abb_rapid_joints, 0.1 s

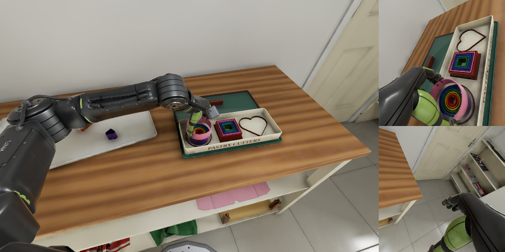R joints 80 104 -48 121 -98 91 -134, 329 -484 270, 1 0 -100, 87 -49 1, 96, tips 15 -12 123, 21 106 124, 4 106 125, -13 107 122, -28 104 102. L joints 73 34 -76 109 51 -73 49, 499 50 72, -1 0 -100, -91 42 1, 81, tips 15 1 125, 23 -95 126, 6 -94 125, -10 -43 56, -22 -42 51. Torso joints 349. Base. Head 10 48. Camera 98 12 515, 66 12 -75, 17 -98 0
T_ROB_R: MoveAbsJ [80.3,103.6,-47.7,121.5,-98.1,91.0,-134.4], vmax, fine, tool0;
T_ROB_R: g_MoveTo 96.0;
T_ROB_R: Set_thumb [14.9,-12.0,123.1];
T_ROB_R: Set_index [21.1,105.7,124.2];
T_ROB_R: Set_middle [4.0,106.3,125.3];
T_ROB_R: Set_ring [-12.5,106.7,121.6];
T_ROB_R: Set_little [-28.1,104.4,102.2];
T_ROB_L: MoveAbsJ [72.9,34.0,-76.2,108.6,50.8,-73.0,49.4], vmax, fine, tool0;
T_ROB_L: g_MoveTo 80.6;
T_ROB_L: Set_thumb [15.1,1.2,124.9];
T_ROB_L: Set_index [23.4,-94.8,125.9];
T_ROB_L: Set_middle [6.5,-94.1,125.5];
T_ROB_L: Set_ring [-10.0,-43.4,55.7];
T_ROB_L: Set_little [-21.9,-41.6,51.1];
Set_torso [348.6];
Set_base [0.0,0.0,0.0];
Set_head [9.9,48.3];

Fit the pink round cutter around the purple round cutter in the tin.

T_ROB_L: MoveAbsJ [72.4,34.0,-76.4,108.5,50.4,-72.6,49.4], vmax, fine, tool0;
T_ROB_L: g_MoveTo 65.9;
T_ROB_L: Set_thumb [15.1,-11.1,126.0];
T_ROB_L: Set_index [23.2,-89.2,126.8];
T_ROB_L: Set_middle [6.6,-86.7,125.4];
T_ROB_L: Set_ring [-10.3,-42.8,55.7];
T_ROB_L: Set_little [-21.5,-41.6,51.0];
